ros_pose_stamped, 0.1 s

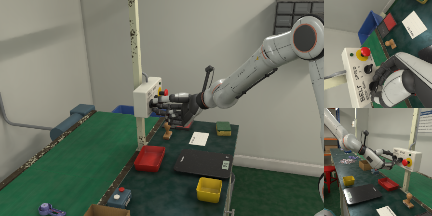R 198 -719 993, 81 -59 0, -37 -51 -77, 28, tips 21 42 177, 34 92 178, 8 89 178, -14 57 94, -30 55 84. Camera 702 308 1464, -42 -82 -39, -88 47 -3
pose: {position: {x: 0.1981, y: -0.7186, z: 0.9931}, orientation: {x: -0.513, y: 0.485, z: -0.702, w: 0.091}}
gripper: {position: 0.0275}
thumb: {thumb_x: 0.0212, thumb_y: 0.0419, thumb_z: 0.1769}
index: {index_x: 0.0337, index_y: 0.0920, index_z: 0.1779}
middle: {middle_x: 0.0085, middle_y: 0.0893, middle_z: 0.1779}
ring: {ring_x: -0.0142, ring_y: 0.0572, ring_z: 0.0936}
little: {little_x: -0.0300, little_y: 0.0552, little_z: 0.0843}

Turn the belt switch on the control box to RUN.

pose: {position: {x: 0.1980, y: -0.7185, z: 0.9930}, orientation: {x: -0.513, y: 0.485, z: -0.702, w: 0.091}}
gripper: {position: 0.0226}
thumb: {thumb_x: 0.0217, thumb_y: 0.0490, thumb_z: 0.1753}
index: {index_x: 0.0332, index_y: 0.0897, index_z: 0.1776}
middle: {middle_x: 0.0085, middle_y: 0.0851, middle_z: 0.1778}
ring: {ring_x: -0.0143, ring_y: 0.0573, ring_z: 0.0926}
little: {little_x: -0.0296, little_y: 0.0552, little_z: 0.0843}
